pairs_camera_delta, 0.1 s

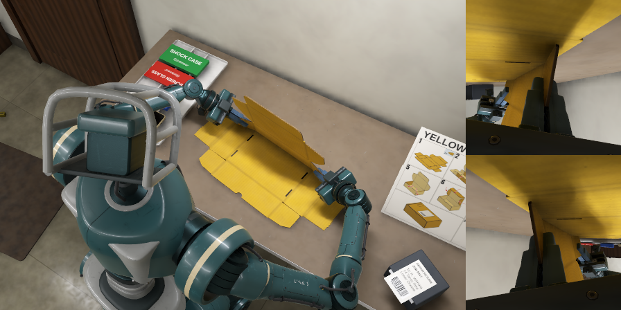R 269 57 1520, -36 -36 86, -78 62 -7, 2. L 40 -110 1635, 83 49 25, 44 -87 24, 2. Base. Camera 1366, -4 -54 -84

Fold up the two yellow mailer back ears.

R: position x=+0 y=+0 z=-2 rotation rx=-2.0 ry=+0.9 rz=+13.7 grip=-2 | L: position x=-2 y=+0 z=+0 rotation rx=-7.6 ry=-8.2 rz=-9.2 grip=-2
